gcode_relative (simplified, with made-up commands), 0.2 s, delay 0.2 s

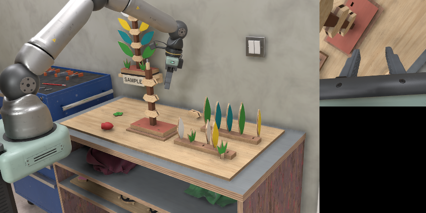R 612 -100 186, -17 20 -97, 77 64 0, 46. Base. Camera -467 -1018 593, 70 63 -33, 65 -76 -8

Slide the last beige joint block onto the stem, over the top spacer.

M100 (base) 0.0 -44.0 0.0
